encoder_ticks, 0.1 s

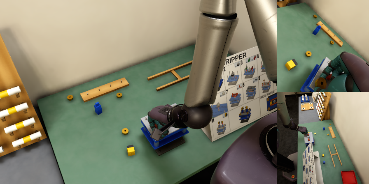R joints 0 50 23 139 33 -51 -18, 374 101 129, 0 0 -100, 100 -5 0, 8, tips 16 30 124, 15 62 124, 7 44 70, -10 40 62, -21 40 56. Torso joints 826. Camera 64 432 807, 53 -43 -73, -63 -78 0
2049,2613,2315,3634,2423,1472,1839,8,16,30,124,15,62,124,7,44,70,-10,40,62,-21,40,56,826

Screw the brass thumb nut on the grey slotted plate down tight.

1963,2631,2375,3557,2842,1394,1915,0,17,55,114,19,40,115,7,44,67,-10,40,59,-21,40,54,826
